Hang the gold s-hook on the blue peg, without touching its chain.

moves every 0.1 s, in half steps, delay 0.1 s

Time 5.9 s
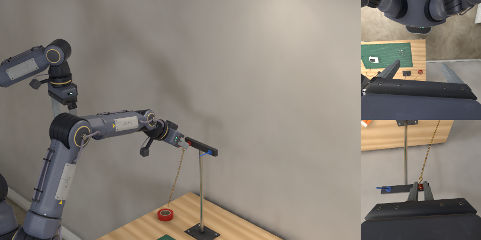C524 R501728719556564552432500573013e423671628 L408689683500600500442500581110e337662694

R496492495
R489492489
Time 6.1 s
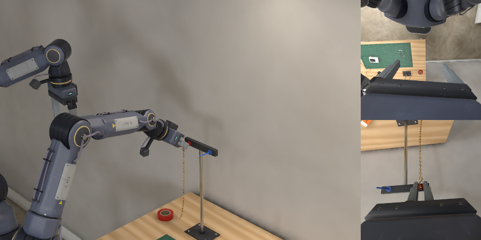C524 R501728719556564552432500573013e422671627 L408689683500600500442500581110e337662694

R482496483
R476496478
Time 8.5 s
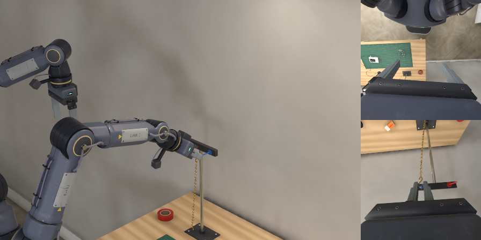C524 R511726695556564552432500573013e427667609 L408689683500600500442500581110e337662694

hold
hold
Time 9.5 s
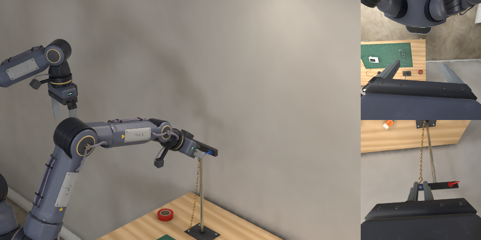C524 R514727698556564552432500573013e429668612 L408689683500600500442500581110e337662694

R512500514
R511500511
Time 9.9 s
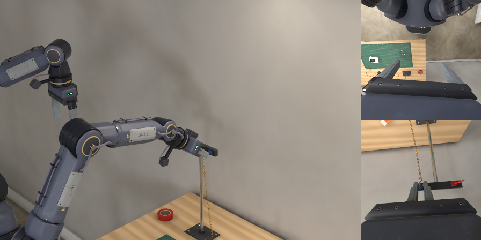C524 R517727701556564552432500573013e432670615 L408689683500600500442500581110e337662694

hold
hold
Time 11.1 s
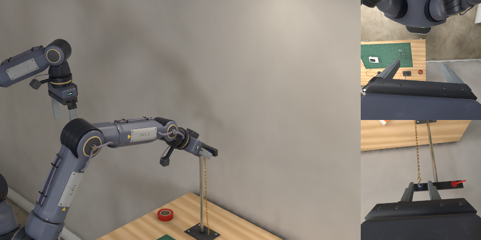C524 R518728701556564552432500573036e432671616 L408689683500600500442500581110e337662694

R457448459
R449442450
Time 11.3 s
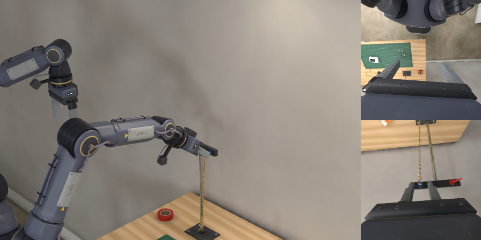C524 R515724699556564553432500573036e430669612 L408689683500600500442500581110e337662694

R447442450
R451442453
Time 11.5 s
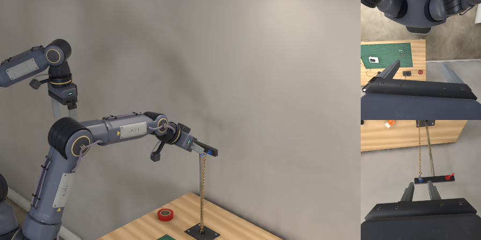C524 R510718694556564553432500573036e425666606 L408689683500600500442500581110e337662694

R462458466
R476472478
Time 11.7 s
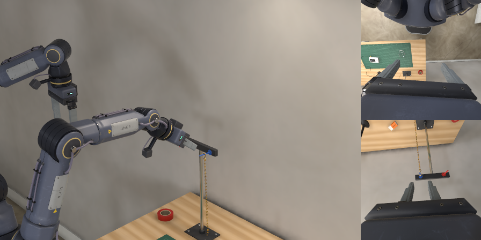C524 R504712689556564553432500573036e421664599 L408689683500600500442500581110e337662694

R488486487
R496494495
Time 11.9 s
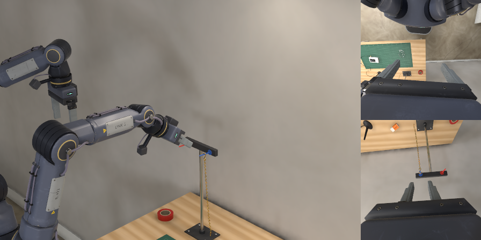C524 R501709686556564553432500573036e419663595 L408689683500600500442500581110e337662694

hold
hold
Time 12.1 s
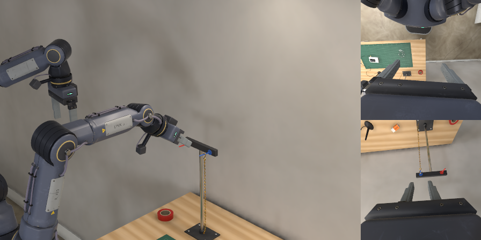C524 R501708686556564552432500573036e419663595 L408689683500600500442500581110e337662694

hold
hold
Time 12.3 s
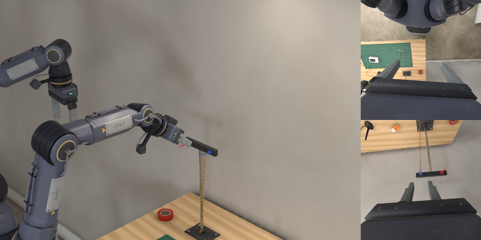C524 R501708686556564552432500573036e419663595 L408689683500600500442500581110e337662694

hold
hold
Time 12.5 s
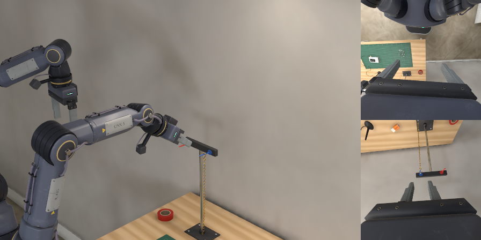C524 R501708686556564552432500573036e419663595 L408689683500600500442500581110e337662694

hold
hold
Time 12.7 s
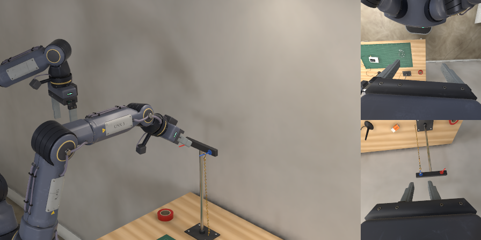C524 R501708686556564552432500573036e419663595 L408689683500600500442500581110e337662694

hold
hold
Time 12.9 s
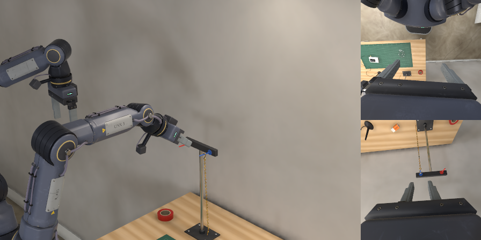C524 R501708686556564552432500573036e419663595 L408689683500600500442500581110e337662694

hold
hold
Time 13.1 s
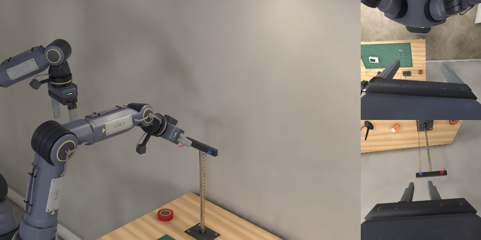C524 R501708686556564552432500573036e419663595 L408689683500600500442500581110e337662694

hold
hold
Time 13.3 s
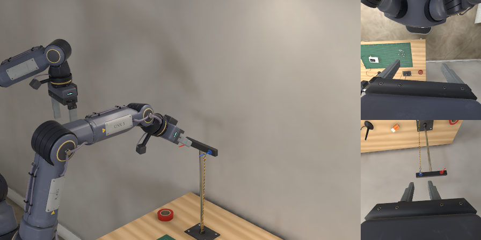C524 R501708686556564552432500573036e419663595 L408689683500600500442500581110e337662694

hold
hold
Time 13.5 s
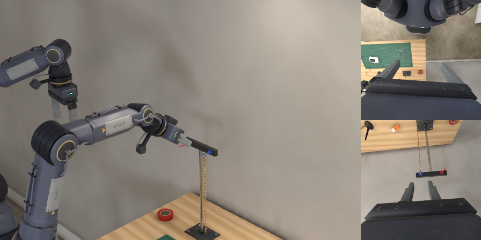C524 R501708686556564552432500573036e419663595 L408689683500600500442500581110e337662694

hold
hold
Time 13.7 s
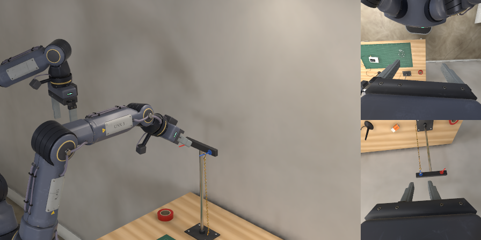C524 R501708686556564552432500573036e419663595 L408689683500600500442500581110e337662694

hold
hold
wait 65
done
